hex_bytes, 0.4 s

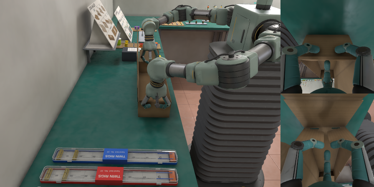R 78 559 1349, 7 98 -19, 86 -16 -48, 20, tips 0 -18 132, 16 9 133, -16 9 132. L 79 563 871, 0 93 36, -86 18 -47, 45, tips 0 30 132, 26 -15 132, -27 -16 132. Base. Camera 1436, 1 50 86, 100 -2 0

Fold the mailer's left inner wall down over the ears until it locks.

8037FC802800800800C0180080080080080080080080080083584C8B05CC9FE831AC6800800800800800800803803809800800800
